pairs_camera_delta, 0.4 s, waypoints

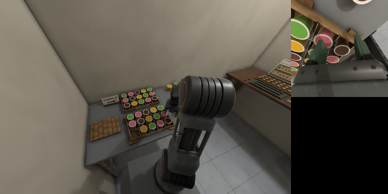R 186 114 704, -1 72 69, 90 30 -30, 64. Camera 662, 0 -72 -70

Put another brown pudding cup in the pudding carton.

position x=+81 y=-29 z=+38 rotation rx=+0.2 ry=+0.2 rz=-0.3
